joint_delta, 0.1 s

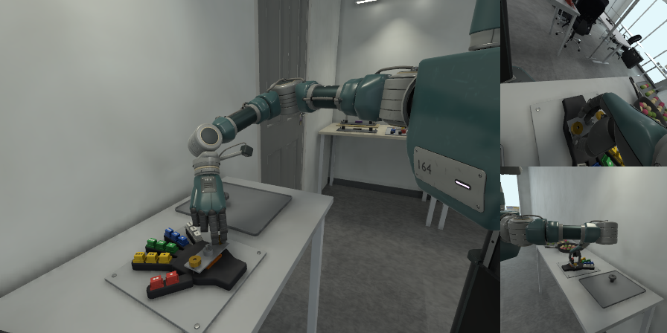R joints 93 54 -108 100 120 -58 -68, 475 -142 80, 1 -7 -100, -17 98 -7, 32, tips 15 23 124, 24 70 126, 6 70 125, -10 40 66, -21 39 59. Torso joints 720. Base. Camera 385 355 407, 2 -95 -31, -100 -1 -3

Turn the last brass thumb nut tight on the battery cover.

R479430524417539341250501t500500500i500500500m500500500r500500500l500500500 T502 B500500500
